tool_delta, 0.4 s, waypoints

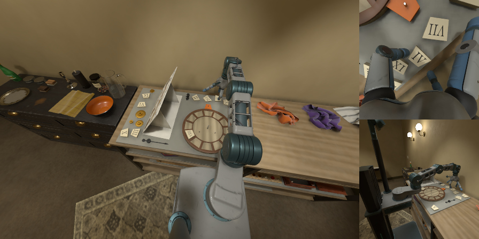R 317 668 713, 0 100 0, 23 0 97, 69, tips 0 -44 157, 124 0 139, 0 44 158, -124 0 139. Base. Head 10 55. Camera 1556, 0 82 57, 100 0 0

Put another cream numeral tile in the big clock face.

R501501535500500500501t500500500i500500500m500500500r500500500 B500500500
